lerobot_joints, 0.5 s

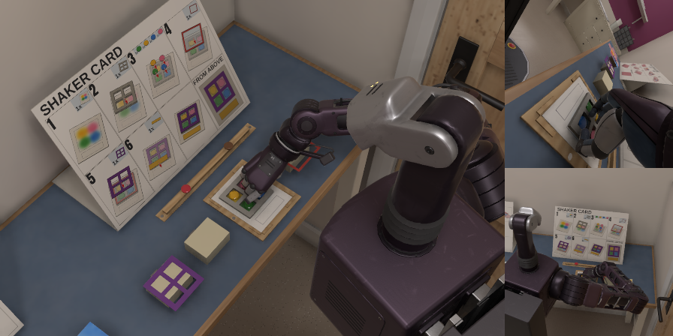R joints 42 46 -69 98 86 -48 -75, 435 -80 12, 30 10 -95, -26 97 2, 13, tips 14 21 91, 14 57 92, 5 37 58, -9 35 51, -18 34 46. Torso joints 720. Base. Camera -141 367 1150, 45 -34 -82, -60 -80 0
{"j1.pos": 42.3, "j2.pos": 45.7, "j3.pos": -68.8, "j4.pos": 98.4, "j5.pos": 85.7, "j6.pos": -47.5, "j7.pos": -75.2, "grip.pos": 16, "thumb_x.pos": 13.8, "thumb_y.pos": 21.3, "thumb_z.pos": 90.6, "index_x.pos": 14.1, "index_y.pos": 57.1, "index_z.pos": 92.0, "middle_x.pos": 5.4, "middle_y.pos": 36.9, "middle_z.pos": 57.7, "ring_x.pos": -8.5, "ring_y.pos": 34.9, "ring_z.pos": 50.7, "little_x.pos": -18.0, "little_y.pos": 34.1, "little_z.pos": 45.8, "t1.pos": 720.2, "forward.pos": 0.0, "left.pos": 0.0, "turn_left.pos": 0.0}

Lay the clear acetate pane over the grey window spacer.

{"j1.pos": 43.9, "j2.pos": 48.0, "j3.pos": -67.7, "j4.pos": 101.3, "j5.pos": 87.1, "j6.pos": -49.6, "j7.pos": -73.9, "grip.pos": 16, "thumb_x.pos": 13.7, "thumb_y.pos": 21.5, "thumb_z.pos": 90.4, "index_x.pos": 13.8, "index_y.pos": 57.8, "index_z.pos": 92.1, "middle_x.pos": 5.4, "middle_y.pos": 36.3, "middle_z.pos": 60.6, "ring_x.pos": -8.5, "ring_y.pos": 34.9, "ring_z.pos": 53.1, "little_x.pos": -18.2, "little_y.pos": 34.1, "little_z.pos": 47.7, "t1.pos": 720.2, "forward.pos": 0.0, "left.pos": 0.0, "turn_left.pos": 0.0}
